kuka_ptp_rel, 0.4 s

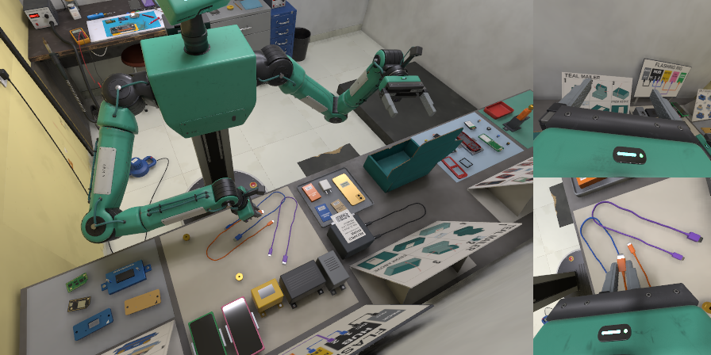R joints 56 26 -78 117 63 -71 -4, 429 59 902, 0 48 -88, 100 -2 0, 15. L joints 3 46 53 128 -102 73 -1, 464 521 1275, 97 -21 -13, -20 -98 7, 110. Torso joints 675. Base. Camera 892 -94 1816, -53 22 -82, 35 94 2

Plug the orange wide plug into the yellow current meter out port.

R: PTP_REL {A1 -1.36, A2 1.88, A3 2.53, A4 1.12, A5 -7.17, A6 -1.79, A7 14.09}
R: GRIP(0.0)
